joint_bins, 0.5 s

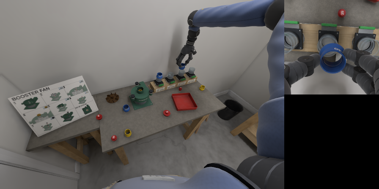R joints 113 40 -130 67 -71 25 14, 931 -520 1023, 3 2 -100, -20 98 1, 37, tips 0 -30 176, 15 29 178, -15 29 178. Torso joints 720. Base. Camera 137 -21 1536, 68 -11 -73, -16 -99 0

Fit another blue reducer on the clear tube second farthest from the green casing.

124 130 128 126 131 126 126 36 128 128 128 128 128 128 128 128 128 128 128 128 128
